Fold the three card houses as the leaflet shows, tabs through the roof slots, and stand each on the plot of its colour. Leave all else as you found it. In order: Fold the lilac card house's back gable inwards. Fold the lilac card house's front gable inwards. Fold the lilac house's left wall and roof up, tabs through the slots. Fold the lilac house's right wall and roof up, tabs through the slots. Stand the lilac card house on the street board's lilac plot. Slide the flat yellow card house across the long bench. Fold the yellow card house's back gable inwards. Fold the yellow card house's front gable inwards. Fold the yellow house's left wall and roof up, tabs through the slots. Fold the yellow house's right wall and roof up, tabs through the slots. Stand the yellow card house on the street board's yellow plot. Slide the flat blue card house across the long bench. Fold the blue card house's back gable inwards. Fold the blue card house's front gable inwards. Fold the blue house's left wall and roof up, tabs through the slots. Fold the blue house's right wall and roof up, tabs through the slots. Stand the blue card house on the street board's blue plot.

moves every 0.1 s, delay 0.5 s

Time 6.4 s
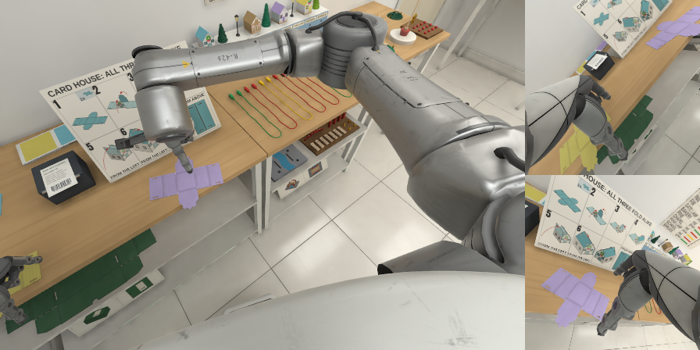C556 R450619348500600500470500596072t509490633i517608636m507547580r489543572e540557352 L376642272500600500529500404073t509510633i516390635m507453580r489457571e410628173 E483556

R499505470478509508500e509503501
R498502466474511509500e512505501
R497497464470514510500e515506501
R496491463467518510500e514507500
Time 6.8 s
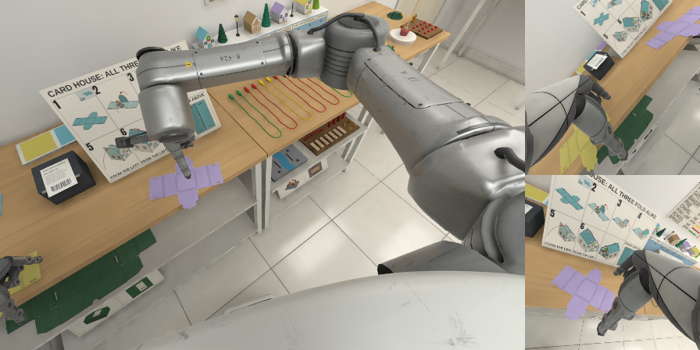C556 R450621342495599487474511596072t509490633i517608636m507547580r489543572e542557352 L376642271500600500529500404073t509510633i516390635m507453580r489457571e410628173 E483556

R494485464463522510500e516507500
R490478468460525510500e518506500
R487470476457529508500e517508499
R485464486454533506500e520508499
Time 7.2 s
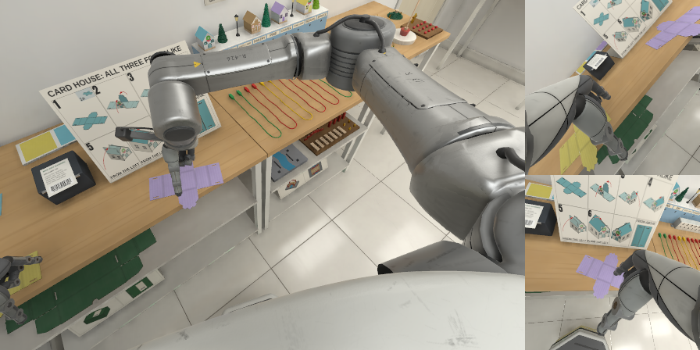C556 R448623327479588457484541590072t509490633i517608636m507547580r489543572e546559353 L376642271500600500529500404073t509510633i516390635m507453580r489457571e410628173 E483556

R484460499452536505500e522508499
R483459514450539504500e522509498
R482462527448540502500e521512497
R482465534448538502500e516515496
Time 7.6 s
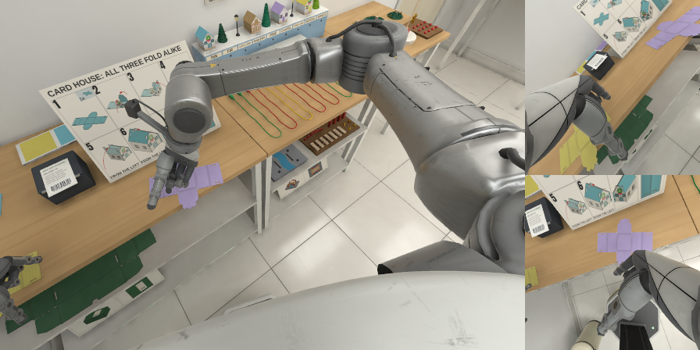C556 R443614312449550431502582558072t509490633i517608636m507547580r489543572e553561353 L376642272500600500529500404073t509510633i516390635m507453580r489457571e410628173 E483556

R480471533450534503500e509521495
R478480529453531503500e501523495
R477491525456528502500e494527494
R478505523459527499500e490529493
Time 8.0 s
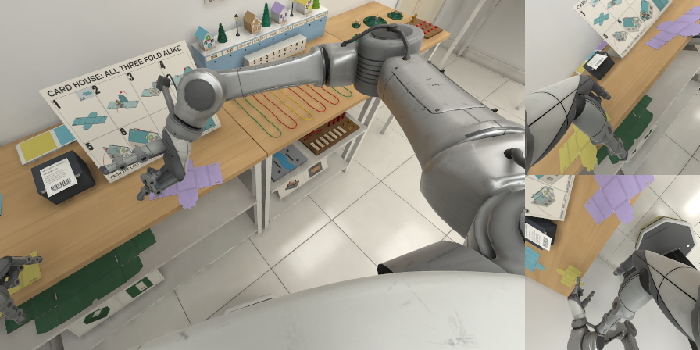C556 R433595315412502453510598484072t509490633i517608636m507547580r489543572e561562352 L376642272500600500529500404073t509510633i516390635m507453580r489457571e410628173 E483556

R481519523460527495500e489529492
R486531522460527491500
R490541519461527486500
R494544514460527483500e483524491
